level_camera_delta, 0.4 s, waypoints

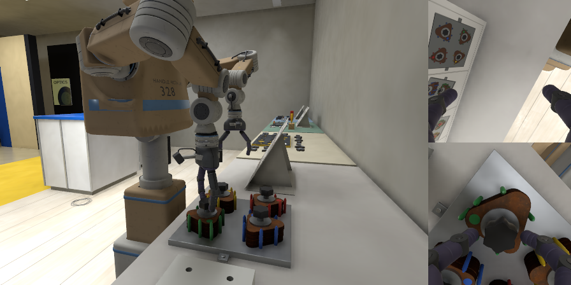R -19 259 602, 0 100 0, -37 0 93, 49, tips 0 -33 146, 0 33 146. L 86 217 1012, 0 100 0, -99 0 -12, 102, tips 0 60 146, 0 -59 147. Base. Camera 352, 0 17 99, 100 0 0

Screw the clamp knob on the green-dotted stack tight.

R499500500500394500501t500500500i500501500 L500500499t500500500i500499500
